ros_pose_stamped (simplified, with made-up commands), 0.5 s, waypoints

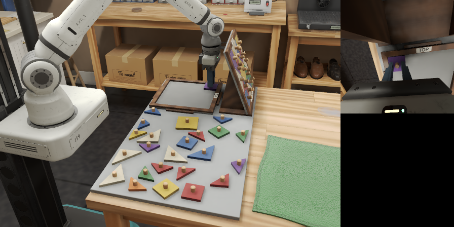R 521 377 942, 1 0 -100, -1 -100 0, 21. Base. Camera 752 -755 1504, -29 80 -52, 95 31 -5
pose: {position: {x: 0.5209, y: 0.3773, z: 0.9419}, orientation: {x: -1.000, y: 0.007, z: -0.003, w: 0.000}}
gripper: {position: 0.0209}
base: {forward: 0.0000, left: 0.0000, turn_left: 0.000}

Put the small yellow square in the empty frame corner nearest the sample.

pose: {position: {x: 0.5204, y: 0.3755, z: 0.9587}, orientation: {x: -1.000, y: 0.007, z: -0.004, w: 0.001}}
gripper: {position: 0.0216}
base: {forward: 0.0001, left: 0.0000, turn_left: 0.000}
